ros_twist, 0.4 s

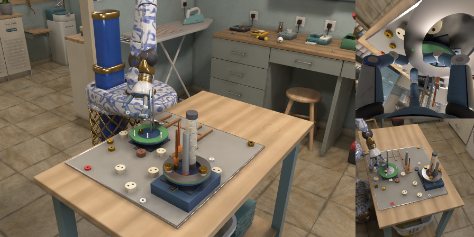R 321 -297 922, 17 -49 -85, 86 50 -12, 30, tips 0 -22 132, 24 13 133, -17 8 132. Base. Camera 1190 -1189 1538, -54 72 -45, 80 60 1

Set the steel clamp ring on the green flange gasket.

twist: {linear: {x: 0.001, y: -0.001, z: 0.006}, angular: {x: -0.07, y: 0.00, z: -0.01}}
gripper: {position: 0.015}
thumb: {thumb_x: 0.000, thumb_y: 0.000, thumb_z: 0.000}
index: {index_x: 0.000, index_y: 0.000, index_z: 0.000}
middle: {middle_x: 0.000, middle_y: 0.000, middle_z: 0.000}
cmd_vel: {linear: {x: 0.000, y: 0.000}, angular: {z: 0.000}}
